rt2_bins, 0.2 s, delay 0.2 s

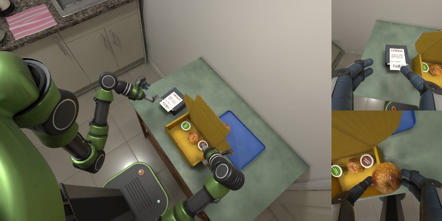R 474 -110 996, 16 4 -99, -15 -99 -6, 58, tips 0 -37 145, 12 38 147, -12 37 147. L 430 314 1065, 70 5 -71, 8 -100 0, 59, tips 0 39 145, 12 -37 147, -12 -38 147. Base. Camera 222 -109 1830, 25 35 -90, 83 -56 1

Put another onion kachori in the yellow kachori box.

0 123 148 114 123 128 124 168 128 128 128 128 128 128 128 128 128 128 128 128 128 128 128 135 128 128 128 128 128 128 128 128 128 128 128 128
